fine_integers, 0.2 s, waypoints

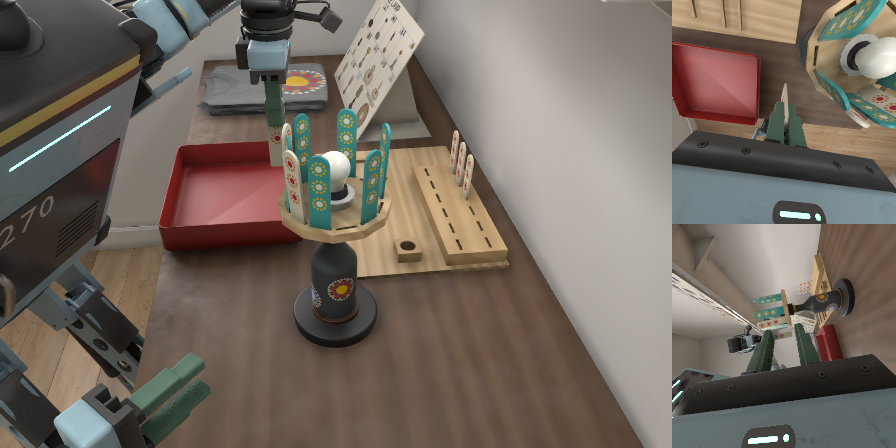R 434 -174 230, 28 96 -1, 0 -1 -100, 30. L 342 220 319, 0 1 -100, 36 -93 -1, 3. Base. Camera 698 -452 695, -29 74 -61, 93 36 -1
43394,-17428,22968,-15680,2207,-2264,2986,34177,21989,31884,-30773,-5816,-25,316,0,0,0

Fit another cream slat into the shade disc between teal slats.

43390,-17465,22945,-15681,2210,-2262,2986,33744,17054,33506,-30352,-8096,-25,31,0,-7,1
